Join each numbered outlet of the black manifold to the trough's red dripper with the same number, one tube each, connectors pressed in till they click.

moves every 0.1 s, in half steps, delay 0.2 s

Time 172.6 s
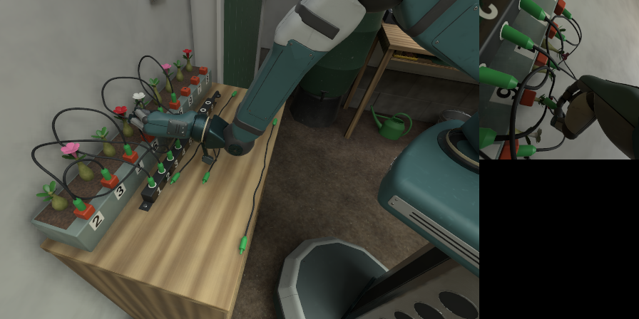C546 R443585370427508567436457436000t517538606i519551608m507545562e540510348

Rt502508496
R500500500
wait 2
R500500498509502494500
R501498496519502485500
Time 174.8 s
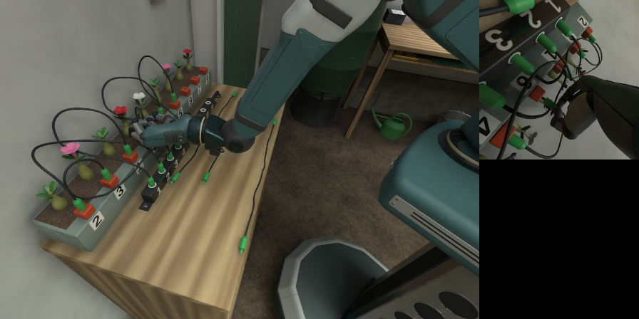C546 R443588367429501570430496429000t517538607i519551608m507545562e542507346

Rt503514492i503487491
Rt503515491i503486490
R499512502
R499500502
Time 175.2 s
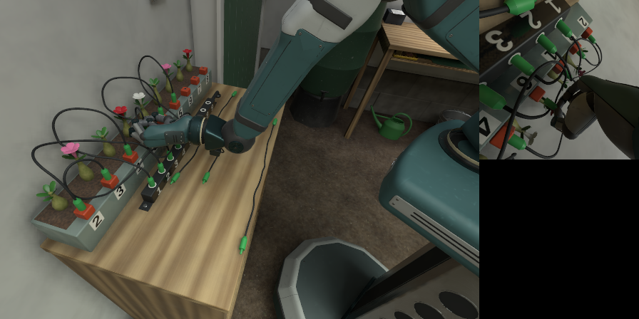C546 R443588367429502570430496429000t517538607i519551608m507545562e542507346

R500488500
R502484500503500505500
R506486499507500513500t503514492i503488491
R506494499508500517500t502509495i502491494
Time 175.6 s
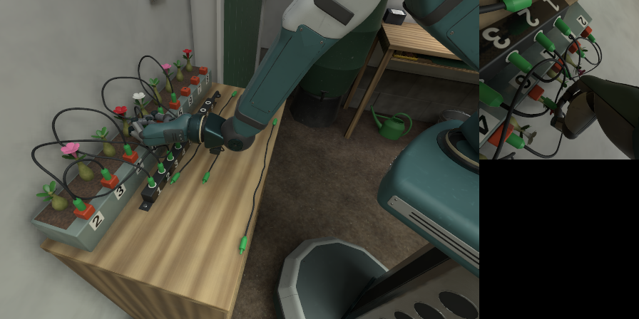C546 R443586367429501570430496429000t517538607i519551608m507545562e543505346

R506498499509500518500t502507496i502493495
R508498498509500518500
R508500498509500518500
R505500497509500518500
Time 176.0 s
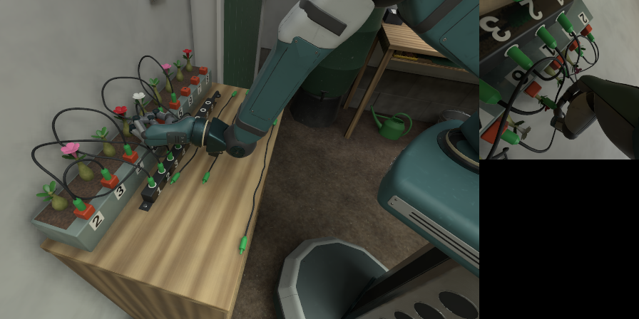C546 R445585367429488570431492428000t517538607i519551608m507545562e540510346

R505500497508500517500
R504500499505500511500
hold
hold
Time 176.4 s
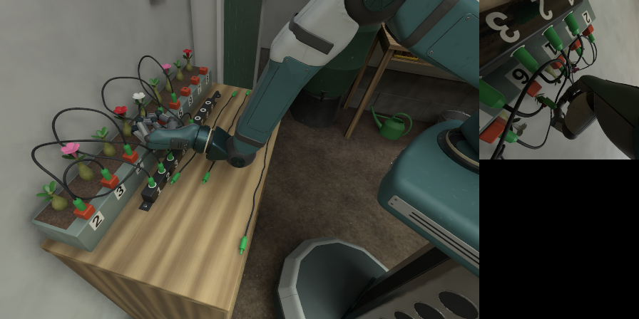C546 R446584366432477569431488428000t517538607i519551608m507545562e538515346

hold
R500498500499500494500
R498498500497500488500
R496496501496500484500
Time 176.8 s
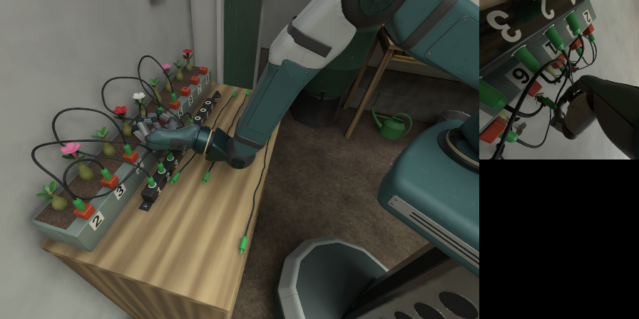C546 R445585366431478569431489428000t517538607i519551608m507545562e538514346

R497498503494500485500
R499498502494500485500
R499498502494500485500
R496498501494500485500
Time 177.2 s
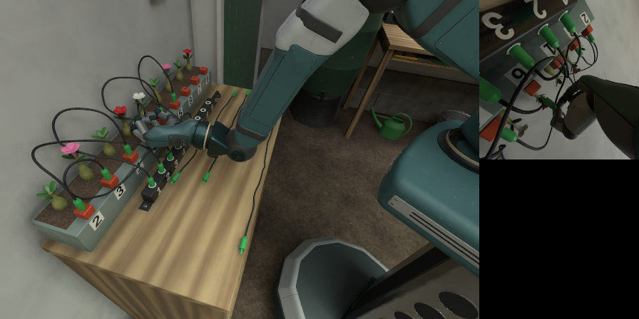C546 R445585367429488570430494428000t517538607i519551608m507545562e541509346

R496502501494500485500
R496500501494500485500
R499500502494500485500
R499500502496500484500
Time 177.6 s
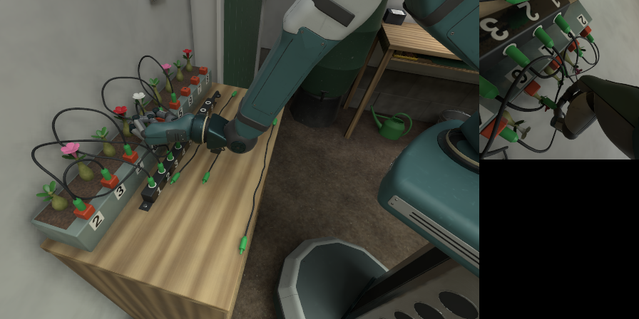C546 R444585367429498570430498429000t517538607i519551608m507545562e543505346

R497502503496500484500
R494502501494500485500
R494502501495500487500
R496504501495500487500
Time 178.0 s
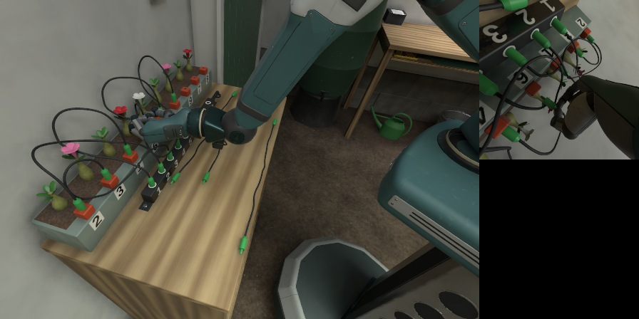C546 R443586368429508570430504429000t517538607i519551608m507545562e546501346

R497504503495500487500
R497504503496500491500
R498506500
R500508500500500498500
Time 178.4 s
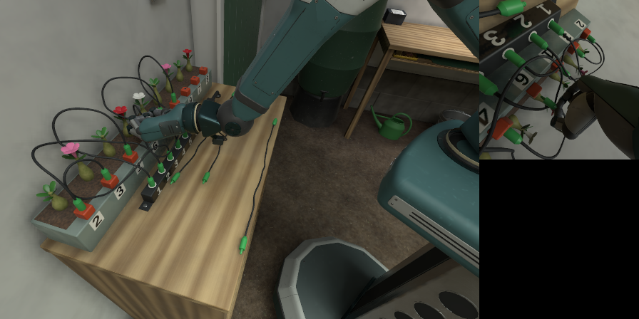C546 R442587368430516570430507429000t517538607i519551608m507545562e547499346

R500508500
R500508500
R500510500
R502512500
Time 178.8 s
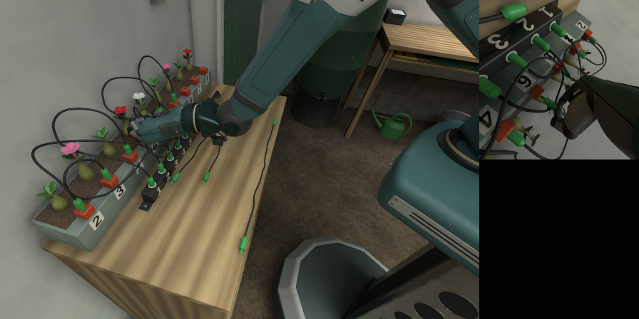C546 R442589368431517570430508429000t517538607i519551608m507545562e546500346

R502514500t502509495i502491494
Rt502511494i502490493
Rt502512493i502489492
Rt503514493i503488492
